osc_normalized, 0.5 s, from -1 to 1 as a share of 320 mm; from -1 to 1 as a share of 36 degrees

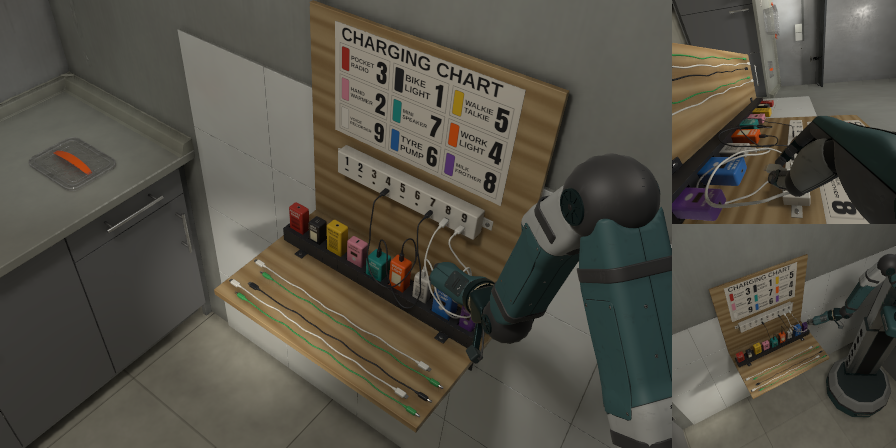R 18 -542 1055, -47 -54 -70, 55 -80 24, 2, tips 15 34 124, 16 57 125, 7 45 62. Base. Camera 510 200 1989, -24 -70 -67, -94 33 0

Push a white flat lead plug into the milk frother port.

[-0.282, -0.032, 0.172, -0.023, -0.241, -0.372, 1.00, 0.003, 0.000, -0.001, 0.000, 0.000, 0.000, 0.000, 0.000, 0.000, 0.000, 0.000, 0.000]
